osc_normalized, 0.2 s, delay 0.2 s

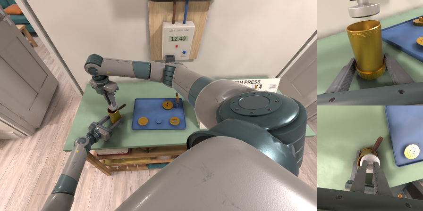R 648 -205 996, 0 -1 -100, -92 -39 0, 16. L 650 -197 857, 33 -89 -31, -94 -34 0, 71. Base. Head -44 52. Camera 111 -53 1610, 44 -43 -79, -69 -72 0

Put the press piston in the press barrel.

[0.003, -0.001, -0.005, 0.000, 0.000, 0.000, 0.99, 0.000, 0.000, 0.000, 0.000, 0.000, 0.000, 0.05, 0.000, 0.000, 0.000, 0.000, 0.000]
